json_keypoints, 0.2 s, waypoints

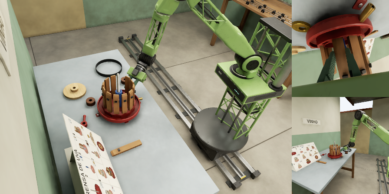R 876 -24 896, 67 55 -50, -63 77 0, 29. Base. Camera 1133 938 1819, -26 -66 -70, -95 31 7
{"arm": {"points": [795.7, -89.7, 956.2, 891.4, -43.0, 895.7, 860.7, -5.3, 895.8]}, "base": [0.0, 0.0, 0.000]}

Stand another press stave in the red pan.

{"arm": {"points": [795.8, -89.8, 956.3, 893.4, -45.5, 895.7, 858.8, -3.1, 895.8]}, "base": [0.0, 0.1, 0.000]}
